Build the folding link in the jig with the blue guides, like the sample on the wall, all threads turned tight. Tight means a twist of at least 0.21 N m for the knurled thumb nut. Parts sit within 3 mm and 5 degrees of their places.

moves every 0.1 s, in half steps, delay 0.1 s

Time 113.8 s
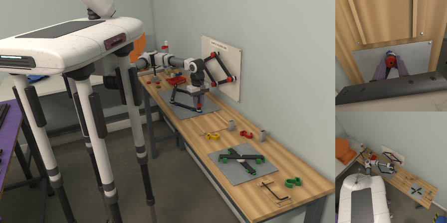C528 R527670582500600500402500480028e464615648

R499502502501620498500
R499502502499620497500
R499502502499620497500
R499502502501620498500e497506501
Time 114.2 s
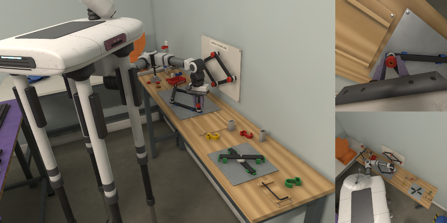C528 R527670582500600500423500563028e464615648

R499502502501620498500
R501502503501622498500
R501502503501622498500
R501502503501620498500
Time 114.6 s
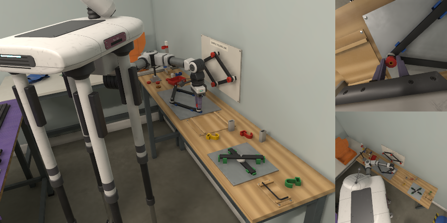C528 R527670582500600500501500600028e464614648

R501502503501612498500e496504503
R501502503500570500500
R501502503500526500500
hold
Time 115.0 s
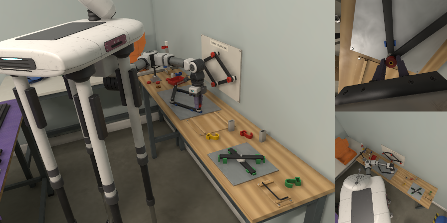C528 R527670583499600500560501580028e464615648

R500502500
R500502500500498500510
R500502500500496500509
R500502500500486500500
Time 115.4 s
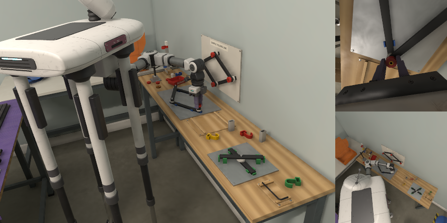C528 R527670583500600500560500580028e463615648

R500502500500448500500
R500500500500408500500
R500498500499390502500
R498500499499386502500e499502502
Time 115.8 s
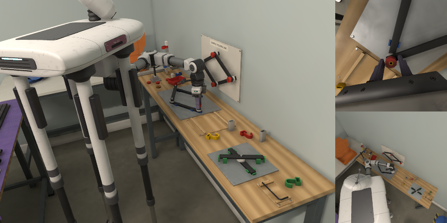C528 R527670583500600500509500600037e463614648

R500500500499386502500
R501500498499386502500
R501498498499386502500e502500501
R500500500499386502500
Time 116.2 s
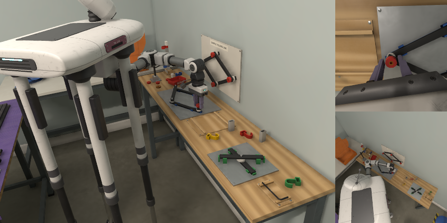C528 R527670582500600500431500573037e464614648

R500500500500386500500
R500500500500386500500e501502503
R501498498499386502500
R503500499497384501500
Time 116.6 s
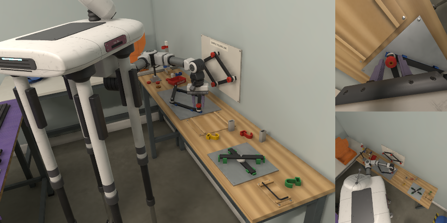C528 R527670582500600500400500498037e464614648

R502500501499386502500
R499500502499386502500e500502500
R500498500500386500500
R500500500500386500500
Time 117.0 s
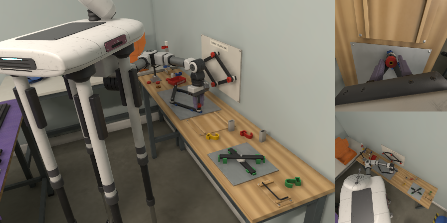C528 R527670582500600500435500424037e464614648

R500500500499386502500e502502501
R500500500499386502500
R500500500500386500500
R500500500500386500500
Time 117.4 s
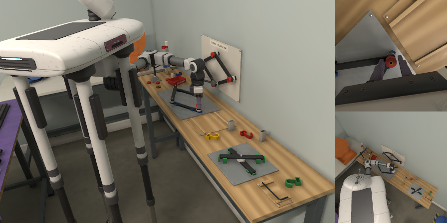C528 R527670582500600500514500401037e464613648

R500498500499386502500
R500498500499386502500e499504502
R500500500499386502500
R500500500500386500500
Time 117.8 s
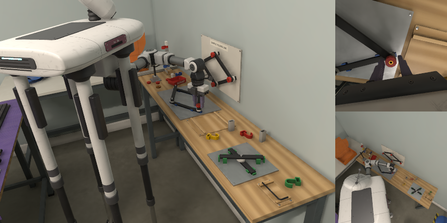C528 R527670582500600500583500444037e464613648

R500500500500384500500
R500498500499392502500
R500500500499432502500
R500500500
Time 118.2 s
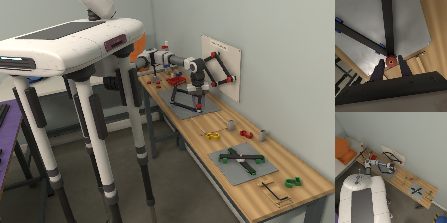C528 R527670582500600500599500512037e464611648

hold
R500500500500500500500
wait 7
R500500500500500500463
hold
hold
hold
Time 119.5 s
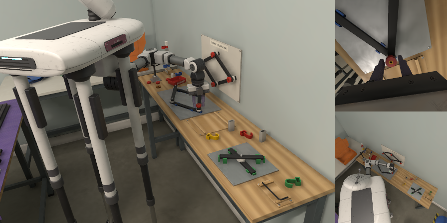C528 R527670582500600500599500513037e464611648

hold
hold
R500500500500526500500
R500500500501570498500e500512500
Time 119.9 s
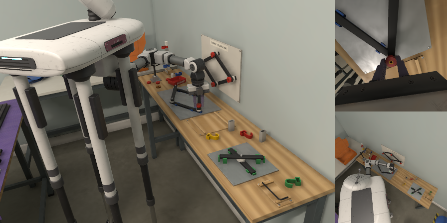C528 R527670582500600500600500506028e464611648

R500500500501602498500
R500500500501614498500
R500500500501614498500
R500500500501614498500
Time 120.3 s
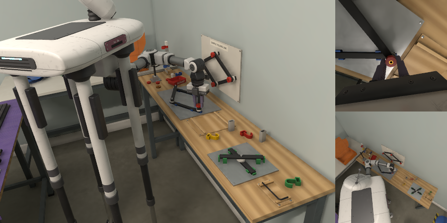C528 R527670582500600501575500434028e464613648

R501500498499616497500
R501500498498616499500
R500500500499614497500
R500500500499614497500e497510501
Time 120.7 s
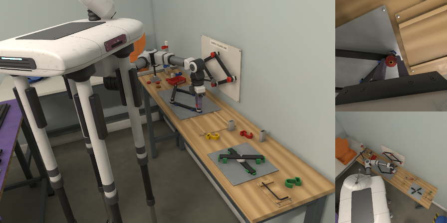C528 R527670582500600500500500400028e464612648

R500500500501616498500
R501502498500616500500
R501500498500614500500
R501500498501614498500
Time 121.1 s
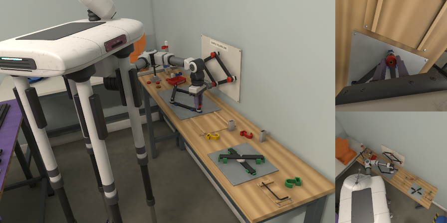C528 R527670582500600500425500434028e464613648

R501500498499616497500
R500502500498616499500
R500502500500616500500
R501502498501614498500e503506499
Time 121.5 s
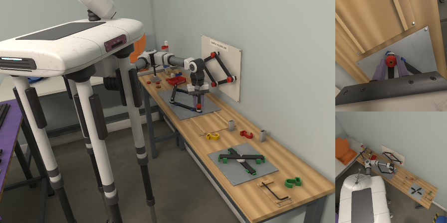C528 R527670582500600500401500512028e464613648

R501502498501614498500
R500502500501616498500
R500502500501616498500
R500502500499616497500
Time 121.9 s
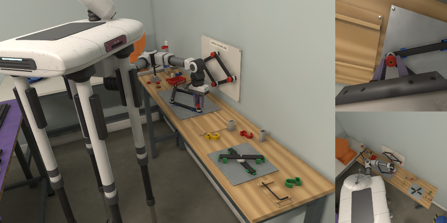C528 R527670582499600500443499582028e464614648

R500502500499614497500
R500502500499614497500e497508501
R498502499501616498500
R500502500500616500500
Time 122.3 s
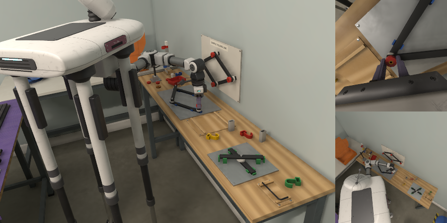C528 R527670582500600500524500597027e464614648

R500502500500590500500
R500502500500544500500
hold
hold
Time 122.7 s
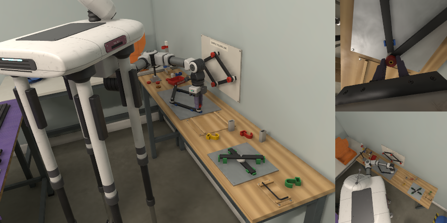C528 R527670582500600500561500579027e464614648

R499502502500496500510
R499502502500486500500
R500502500500448500500e499504502
R500502500500408500500
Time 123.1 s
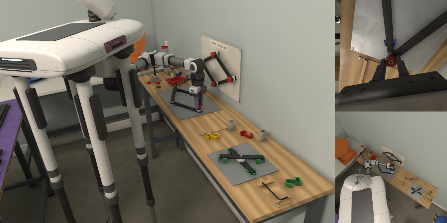C528 R527670582500600500547500588037e464615648

R500498500499388502500
R500498500499386502500e502500501
R500500500499386502500
R500500500499386502500
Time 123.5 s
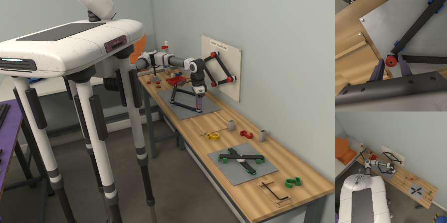C528 R527670582500600500467500594037e464614648

R500500500499386502500e499500502
R500500500500386500500
R500500500500386500500e499502502
R500500500499386502500
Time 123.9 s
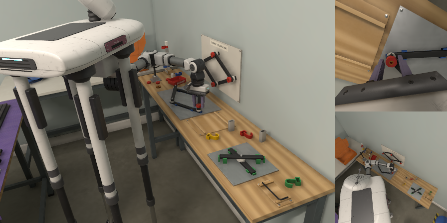C528 R527670582500600500408500538037e464614648

R500500500499386502500
R500500500499386502500e501500503
R500500500500386500500
R500500500500386500500
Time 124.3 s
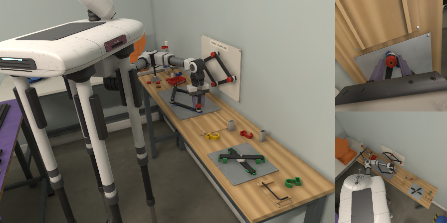C528 R527670582500600500410500457037e464614648

R500500500499386502500e499502502
R500500500497386501500
R500500500499386502500
R500500500499386502500
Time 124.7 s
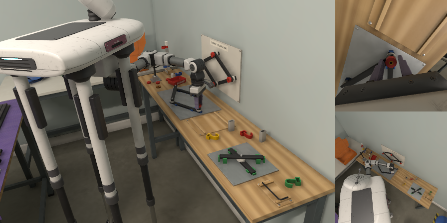C528 R527670582500600500472500404037e464613648

R500500500500384500500e500502500
R500500500500384500500
R500500500499386502500
R500500500499386502500
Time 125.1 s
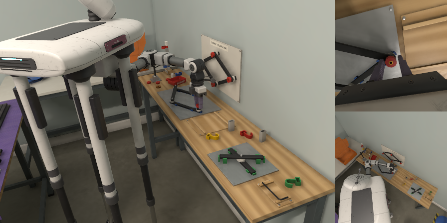C528 R527670582500600500553500415037e464613648

R500500500499386502500e500498500
R500498500500386500500
R500498500500386500500e499504502
R500500500499394502500
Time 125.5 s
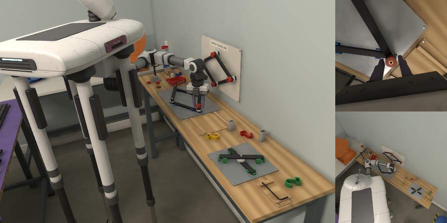C528 R527670582500600500599500483037e464613648

R500502500499432502500
hold
R500498500500496500500
hold
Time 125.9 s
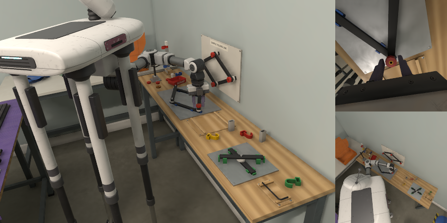C528 R527670582500600500599500514037e464613648

R500500500
R500500500500502500462
hold
R500500500500500500500
hold
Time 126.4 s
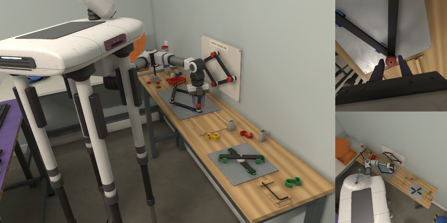C528 R527670582500600500599500513031e464613648

hold
hold
R500500500500508500500
R500500500500546500500
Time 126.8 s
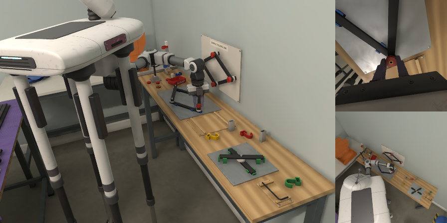C528 R527670582500600500599500513027e464613648

R500502500501588498500
R500502500501610498500
R500502500501616498500
R502502501501616498500e500510500
